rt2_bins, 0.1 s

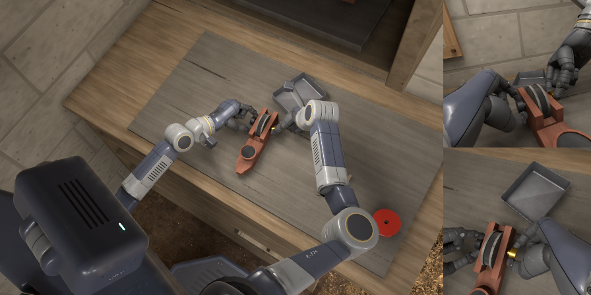R 583 17 60, -48 53 -70, 85 8 -52, 10, tips 15 29 124, 15 63 126, 6 44 68, -9 40 59, -21 40 54. L 570 97 62, 44 -53 -73, -88 -8 -47, 12, tips 15 -27 124, 15 -64 126, 6 -44 66, -10 -40 59, -21 -40 53. Base. Camera 96 -312 1165, 28 35 -89, 56 -82 -14

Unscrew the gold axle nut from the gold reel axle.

0 128 129 127 131 103 126 255 128 128 128 128 128 128 128 128 128 128 128 128 128 128 128 129 128 128 126 152 129 255 128 128 128 128 128 128 128 128 128 128 128 128 128 128 128 128 128 128
